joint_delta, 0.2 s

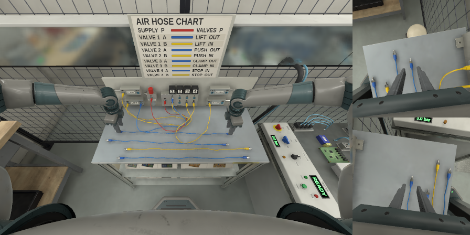R joints 86 45 -121 104 74 -67 156, 551 -323 60, -1 -15 -99, -100 2 0, 38. L joints 86 47 -119 101 75 -66 149, 566 345 60, 0 14 -99, 100 -3 0, 39. Torso joints 869. Base. Head 0 53. Camera 131 0 736, 60 0 -80, 0 -100 0

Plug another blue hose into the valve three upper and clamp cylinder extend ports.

R480493497479491516500488 L488489485476497524500485 T498 B500500500
